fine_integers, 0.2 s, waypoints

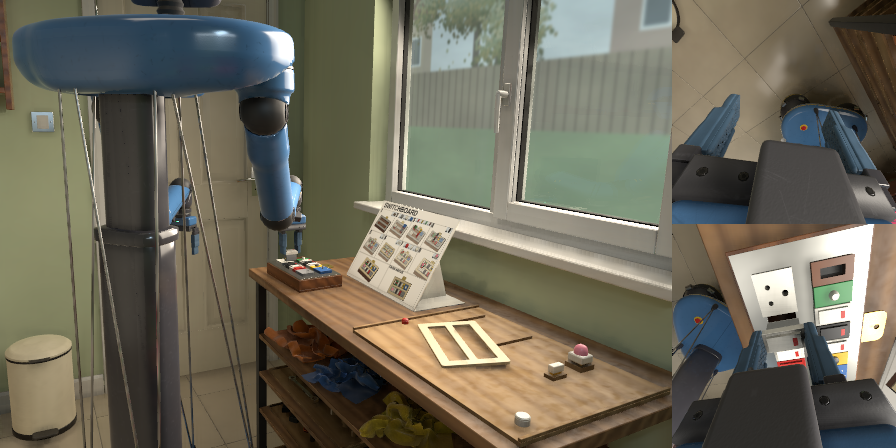R 600 -47 101, 0 0 -100, 77 -64 0, 44. L 536 350 76, 0 0 -100, 0 -100 0, 94. Base. Camera -1106 -829 548, 92 33 -18, 34 -94 2
60001,-4664,10118,-28406,-13363,-24,4383,53555,35026,7598,-31415,0,14,9400,0,0,0

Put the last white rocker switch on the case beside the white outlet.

59983,-4699,10167,-28411,-13346,-63,3387,53511,34990,7651,-31415,0,5,9400,17,-9,2
